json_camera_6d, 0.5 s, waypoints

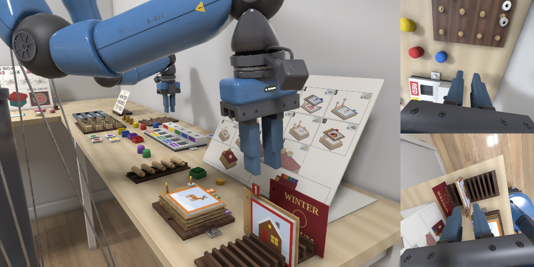R 89 40 421, 11 95 31, -91 22 -35, 24. L -139 -108 1327, 2 97 25, 87 -14 48, 18. Base. Camera 317, -2 -97 -26
{"right": {"position": [0.089, 0.040, 0.421], "rotation": [0.400, 0.241, -0.884, -0.910, 0.220, -0.351], "gripper": 0.024}, "left": {"position": [-0.139, -0.108, 1.327], "rotation": [-0.499, -0.207, 0.841, 0.866, -0.144, 0.479], "gripper": 0.018}, "base": [0.000, 0.000, 0.000]}

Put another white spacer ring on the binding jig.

{"right": {"position": [0.089, 0.040, 0.421], "rotation": [0.400, 0.241, -0.884, -0.910, 0.219, -0.352], "gripper": 0.024}, "left": {"position": [-0.162, -0.119, 1.469], "rotation": [-0.492, -0.217, 0.843, 0.870, -0.143, 0.471], "gripper": 0.018}, "base": [0.000, 0.000, 0.000]}
